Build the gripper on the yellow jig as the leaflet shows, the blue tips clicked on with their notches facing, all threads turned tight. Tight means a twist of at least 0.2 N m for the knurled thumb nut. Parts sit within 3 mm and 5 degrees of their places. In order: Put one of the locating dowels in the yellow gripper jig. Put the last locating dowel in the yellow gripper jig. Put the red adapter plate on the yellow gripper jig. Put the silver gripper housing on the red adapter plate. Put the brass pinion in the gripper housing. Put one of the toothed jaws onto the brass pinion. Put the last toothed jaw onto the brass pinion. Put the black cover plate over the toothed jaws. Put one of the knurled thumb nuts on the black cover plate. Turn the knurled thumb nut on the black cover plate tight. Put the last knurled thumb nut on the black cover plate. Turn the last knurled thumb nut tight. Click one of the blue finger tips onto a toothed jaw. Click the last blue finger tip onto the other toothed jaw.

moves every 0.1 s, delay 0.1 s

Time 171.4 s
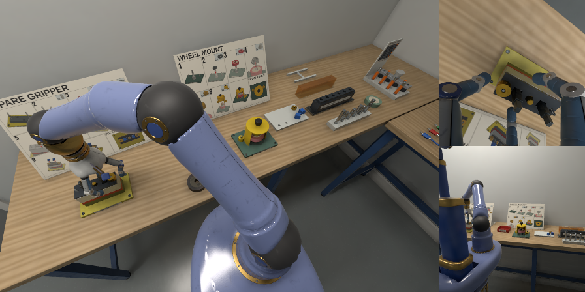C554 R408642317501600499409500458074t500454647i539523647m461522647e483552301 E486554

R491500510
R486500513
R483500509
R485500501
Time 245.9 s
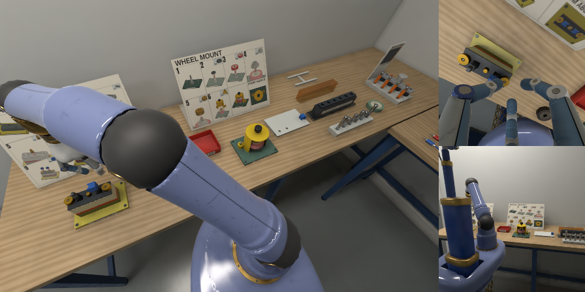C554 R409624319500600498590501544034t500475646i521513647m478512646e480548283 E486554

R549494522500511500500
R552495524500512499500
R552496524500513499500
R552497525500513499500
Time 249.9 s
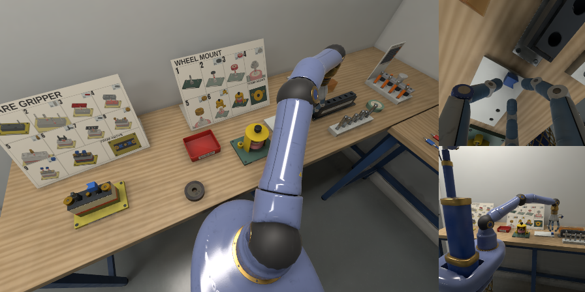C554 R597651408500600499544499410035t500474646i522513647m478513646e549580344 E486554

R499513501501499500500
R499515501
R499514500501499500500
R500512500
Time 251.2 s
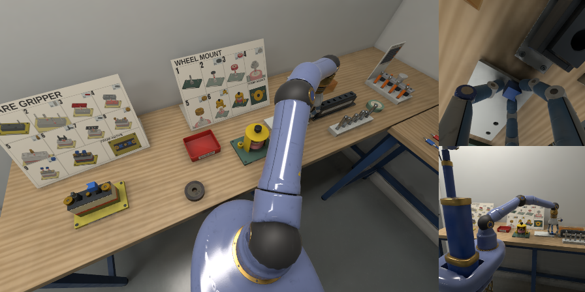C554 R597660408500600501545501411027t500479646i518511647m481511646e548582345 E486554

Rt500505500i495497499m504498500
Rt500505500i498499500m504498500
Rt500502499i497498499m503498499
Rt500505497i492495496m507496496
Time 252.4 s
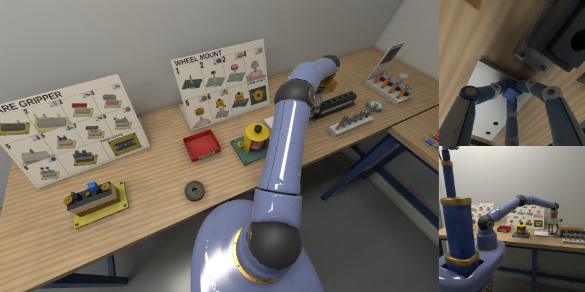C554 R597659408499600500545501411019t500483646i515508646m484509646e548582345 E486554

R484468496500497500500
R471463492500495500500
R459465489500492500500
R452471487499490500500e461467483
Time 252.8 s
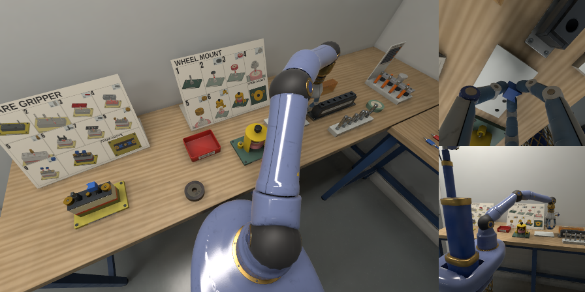C554 R588646406500600501550501413019t500483646i515508646m484509646e542573341 E486554

R448476485499490500500
R446480483499490500500
R445484482499489500500
R445486482499489500500
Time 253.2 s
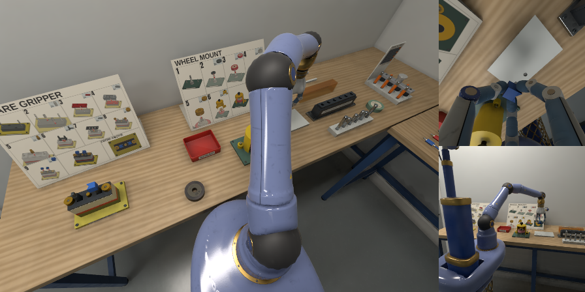C554 R566636399500600501563501422019t500483646i515508646m484509646e526558332 E486554

R444487481498489501500i489496495
R445489480498489501500
R445490480499488500500
R445491479499488500500
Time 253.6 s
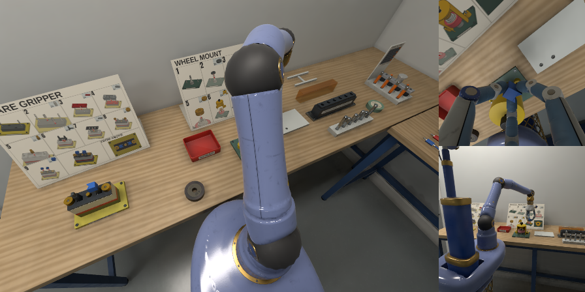C554 R542631391500600501575501433019t500483646i515509646m484509646e515548319 E486554

R445492478499489501500
R446493478499489501500
R445493477499488500500
R445494476499488500500
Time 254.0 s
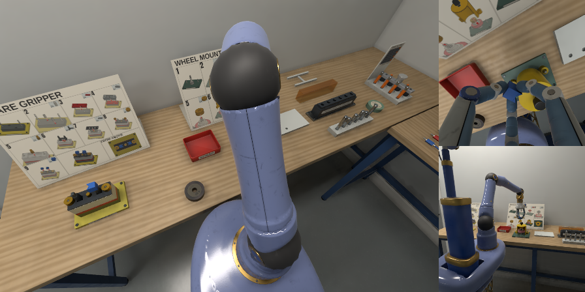C554 R518628381500600500585500447019t500483646i515509646m484509646e510541305 E486554

R446495475499489501500
R447495475499489501500
R448496475499489500500
R447496474499489500500
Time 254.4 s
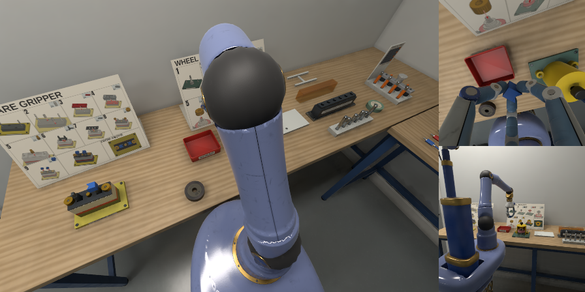C554 R495625370500600500593500463019t500483646i515509646m484509646e508537295 E486554

R447497473499489501500
R448497473499489501500
R449497472499489501500
R448498471499488501500m510497495
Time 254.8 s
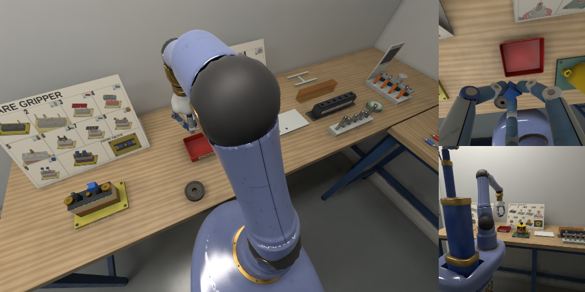C554 R472624358500600499598500479019t500483646i515509646m484509646e505536289 E486554

R449498471500488501500
R450499471500489501500
R450499470499489500500
R450499469499489500500
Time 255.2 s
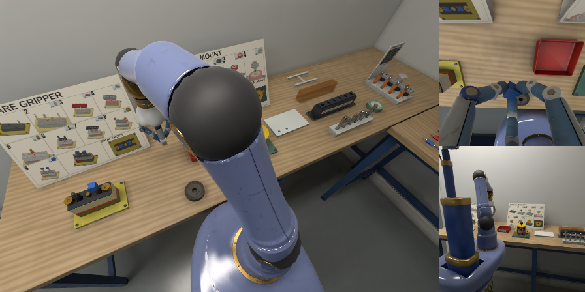C554 R450623345500600499600500496019t500484646i515509646m484510645e500537285 E486554

R450500468499489501500e479509491
R452500467500489501500
R452500467500489501500
R452501467500489501500
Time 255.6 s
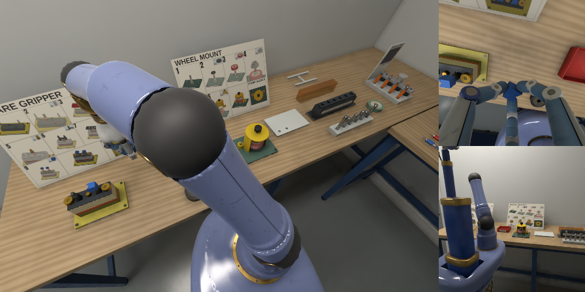C554 R431623332500600498599500511019t500484646i515509646m484510645e491541282 E486554

R452502466499488501500
R452502466499489501500
R453503465500489501500
R455504465500489501500
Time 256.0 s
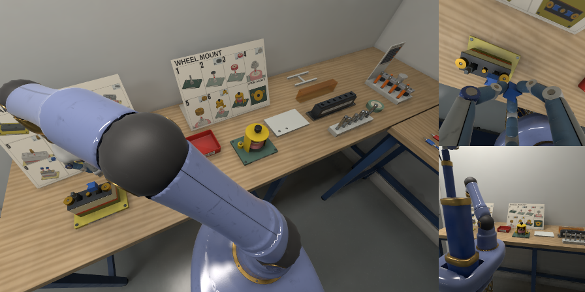C554 R407624315500600498595500530019t500484646i515509646m484510645e480547280 E486554

R461505469500491501500
R470507477499493501500
R483511486499496501500
R493513495500498501500
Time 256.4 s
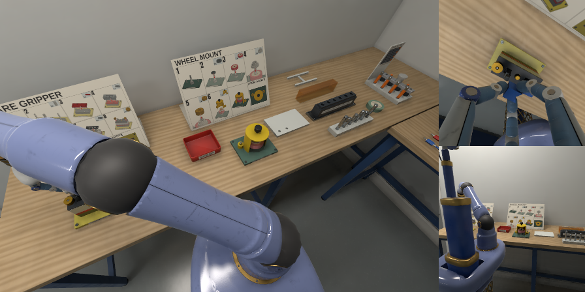C554 R392627303501600497591501542019t500484646i515509646m484510645e469557277 E486554

R499509499
hold
hold
hold
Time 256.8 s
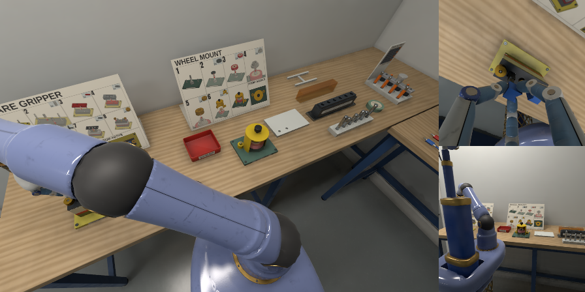C554 R392630302500600498590501543019t500484646i515509646m484510645e468558277 E486554

hold
R500503500501500501500t500506496i488496495m510496496
R501506500502500502500
R501506500
R500504500
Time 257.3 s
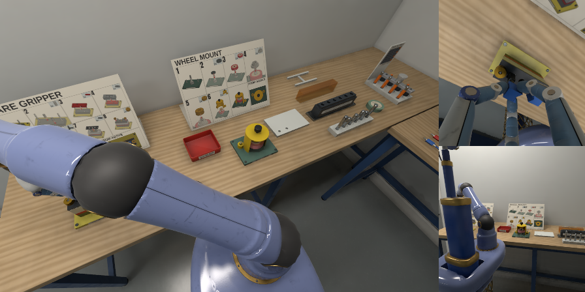C554 R392631303499600499590502543019t500484645i515510646m483510646e468557276 E486554

R500504500
R500504500
hold
Rt500505498m512496495
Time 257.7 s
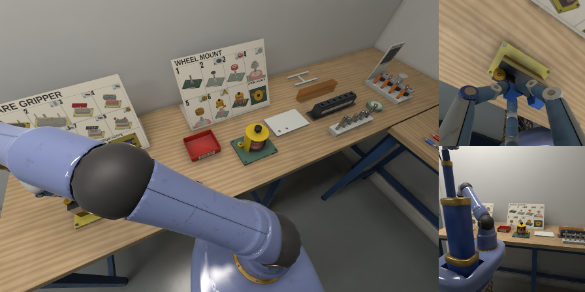C554 R391633303498600499590502543019t500484644i515510646m483510646e468557276 E486554

hold
hold
R500502499t500512494i479489487m521491489
R500503499t500522488i468483476m532484478
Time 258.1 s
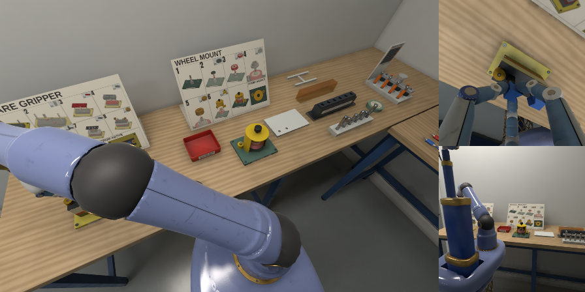C554 R391633303498600499590502543019t500484644i515510646m484510646e468557276 E486554

R499504499t500526484i463480469m536481471
R498505499i463480468
R498506499t500520486i463482468m536484471
R498508499t500519487
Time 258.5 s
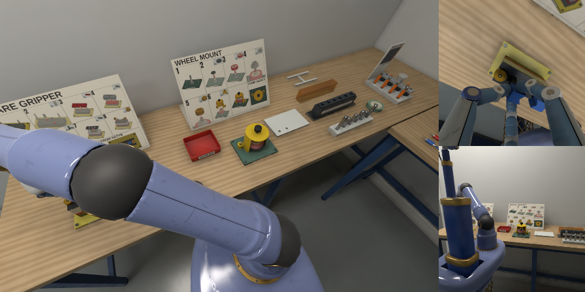C554 R391634302498600499591502542012t500490642i514508645m485508645e468558276 E486554

R498510499t500519488i462482468
R498510499
R499511499
R499513499500500500500t500520487i465481471m534481473
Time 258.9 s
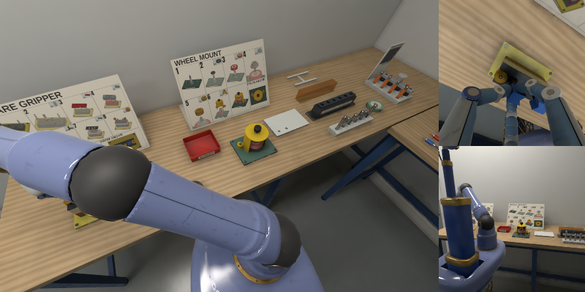C554 R390635302498600500591502542012t500491642i514507645m485508644e466559276 E486554

hold
hold
hold
hold
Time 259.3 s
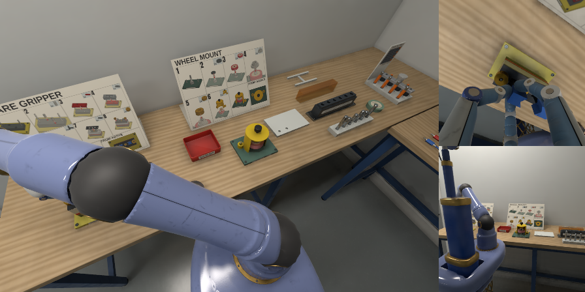C554 R390637302498600500591502542010t500492641i515504644m485505644e467559276 E486554

R498502499500502500500
R496499499500504500500
R496497499t500518488i464485471m534485473
R499496499
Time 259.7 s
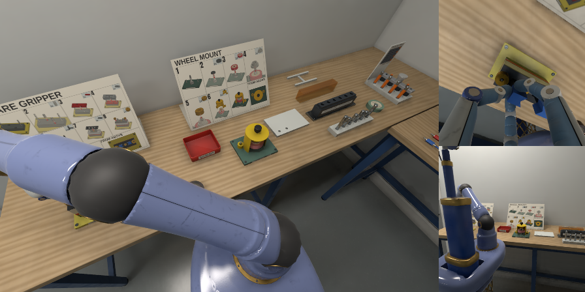C554 R389637301498600500592502540010t500492641i515504644m485505644e466559275 E486554

hold
hold
Rt500514491i471487480m527488481
Rt500505497i489495495m510495495
Rt500499500i501500500m499500500
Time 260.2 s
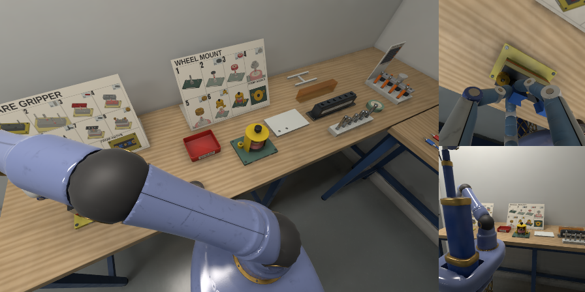C554 R389636301498600500592502539010t500492641i515505645m486506644e466559275 E486554

Rt500499500m499500500
Rt500498499i501500499m499500499
Rt500498500i501501499m499500499
Rt500493502i504504500m496503500
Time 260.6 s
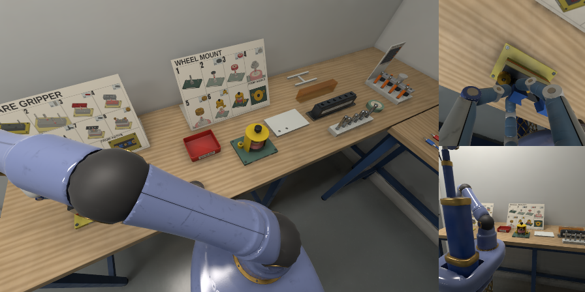C554 R389636301498600500592502539015t500490641i518506645m483507645e466559275 E486554

R500500501t500484504i511509501m489508501
Rt500477504i514511501m485511502
Rt500481503i511509501
Rt500488502
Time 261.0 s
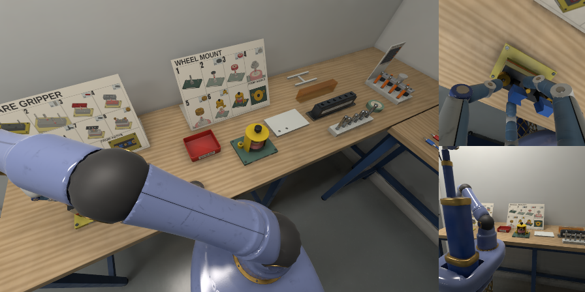C554 R389636301498600500592502539040t500475645i526513646m474514646e466559275 E486554

Ri503503500
Rt500497500
hold
R500498500t500499500
R500492500
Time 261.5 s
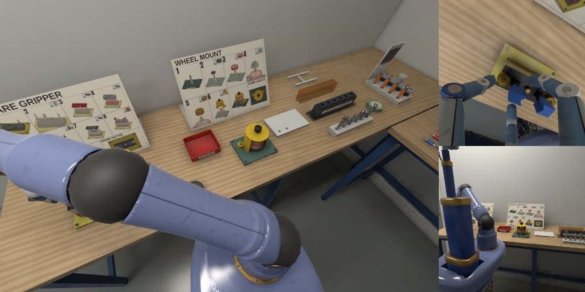C554 R389636301498600500592502539059t500462646i533519646m467518646e466559275 E486554

R500483500
R501472500499500499500
R500464500
R500462500
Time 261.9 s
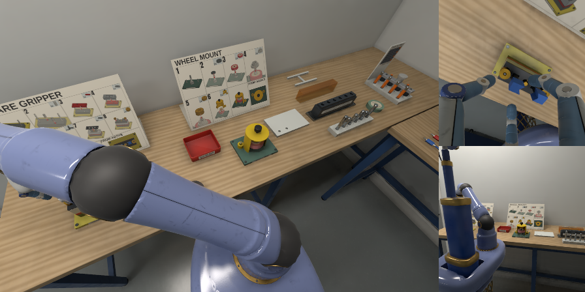C554 R389627301498600499592502539060t500462647i533519646m467518646e467559276 E486554

R500465500500500499500
R500473501
R500483501499500499500
R500492500499500499500
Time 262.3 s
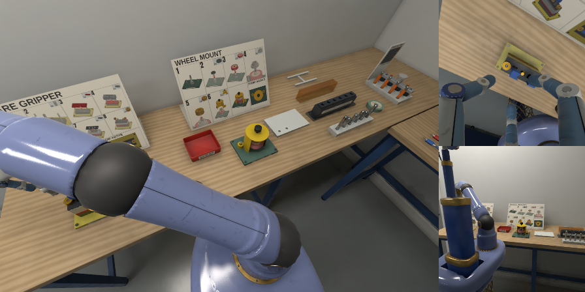C554 R389613302499600499592501539060t500462647i533519646m467518646e467559278 E486554

hold
hold
hold
hold
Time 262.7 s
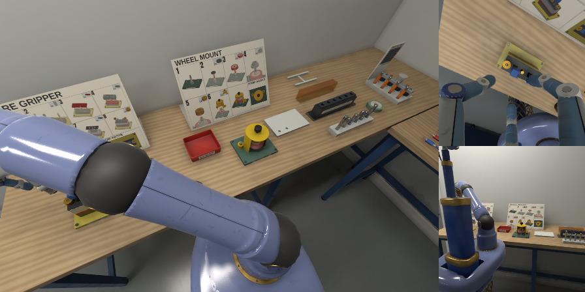C554 R389612302500600499592501539060t500462647i533519646m467518646e466560278 E486554

hold
hold
hold
hold
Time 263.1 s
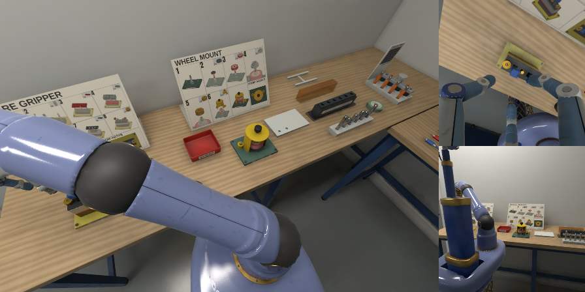C554 R389612302500600499592501539060t500462647i533519646m467518646e466560278 E486554

hold
hold
hold
hold
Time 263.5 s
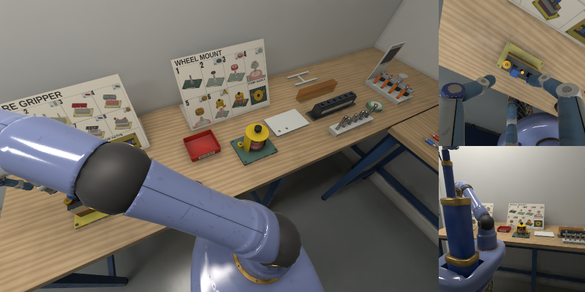C554 R389612302500600499592501539060t500462647i533519646m467518646e466560278 E486554

done
